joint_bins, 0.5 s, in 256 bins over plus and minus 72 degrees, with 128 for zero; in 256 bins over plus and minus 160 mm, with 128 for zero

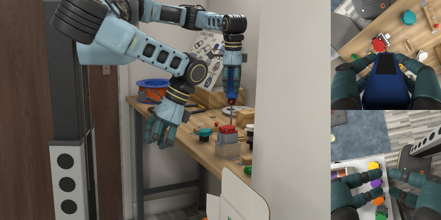R joints 40 97 -70 134 -95 88 116, 202 -375 196, -43 -10 -90, -23 97 0, 9, tips 19 -13 109, 19 12 109, -19 13 109, -19 -13 109. L joints 78 34 -85 103 -100 91 147, 445 91 247, 0 1 -100, 20 98 1, 32, tips 19 25 130, 19 -24 130, -19 -25 130, -19 26 131. Torso joints 829. Base. Camera 293 -1351 575, -6 96 -28, 100 6 -1

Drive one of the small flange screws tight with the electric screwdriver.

128 128 128 128 128 128 128 20 128 128 128 128 128 128 128 128 128 128 128 128 129 125 127 128 127 130 130 40 128 128 128 128 128 128 128 128 128 128 128 129 128 128 128 128
